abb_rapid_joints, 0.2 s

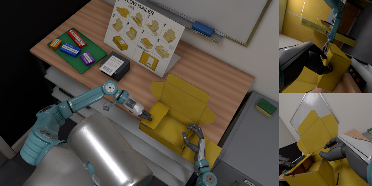R joints 19 11 -10 79 114 -39 -27, 553 -84 822, 14 98 -11, 96 -11 25, 31, tips 26 48 121, 21 84 125, 9 102 124. L joints 42 36 -35 90 104 -60 -91, 522 105 835, 34 -48 -81, 20 87 -44, 19, tips 15 -23 124, 14 -72 126, 6 -43 75. Torso joints 243. Base. Camera -50 -183 1991, 48 28 -83, 56 -83 4
T_ROB_R: MoveAbsJ [18.7,11.3,-9.8,79.4,113.6,-39.4,-26.5], vmax, fine, tool0;
T_ROB_R: g_MoveTo 30.5;
T_ROB_R: Set_thumb [25.8,47.6,121.5];
T_ROB_R: Set_index [21.0,84.3,125.2];
T_ROB_R: Set_middle [8.8,101.9,124.3];
T_ROB_L: MoveAbsJ [41.7,35.6,-35.2,89.8,103.8,-59.8,-91.2], vmax, fine, tool0;
T_ROB_L: g_MoveTo 19.2;
T_ROB_L: Set_thumb [15.2,-23.4,124.2];
T_ROB_L: Set_index [14.4,-71.8,125.8];
T_ROB_L: Set_middle [6.2,-43.4,74.5];
Set_torso [242.6];
Set_base [0.0,0.0,0.0];

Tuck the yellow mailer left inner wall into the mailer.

T_ROB_R: MoveAbsJ [18.5,10.9,-9.5,78.0,114.1,-40.0,-27.0], vmax, fine, tool0;
T_ROB_R: g_MoveTo 30.6;
T_ROB_R: Set_thumb [24.0,46.2,122.3];
T_ROB_R: Set_index [21.0,84.1,125.2];
T_ROB_R: Set_middle [2.8,100.0,124.6];
T_ROB_L: MoveAbsJ [42.7,37.7,-38.9,95.2,95.7,-56.6,-80.4], vmax, fine, tool0;
T_ROB_L: g_MoveTo 2.3;
T_ROB_L: Set_thumb [15.1,-26.4,124.3];
T_ROB_L: Set_index [15.4,-65.6,125.8];
T_ROB_L: Set_middle [6.2,-43.9,74.5];
Set_base [-0.1,0.0,0.0];
